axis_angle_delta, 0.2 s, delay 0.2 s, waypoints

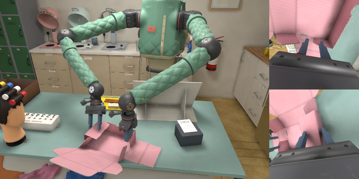R 890 -181 962, 54 14 -83, -10 -97 -23, 50. L 905 23 959, -1 0 -100, -99 11 1, 37. Base. Camera 1653 297 1638, -85 -27 -45, -30 95 0

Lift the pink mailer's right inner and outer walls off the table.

right position: -0.2 -0.8 -3.9; rotation: -0.97 0.22 -0.06 8.5; gripper: 3.7
left position: -0.1 0.1 -0.3; rotation: 0.36 -0.93 -0.08 0.3; gripper: 4.3
base: 0.0 0.0 0.0
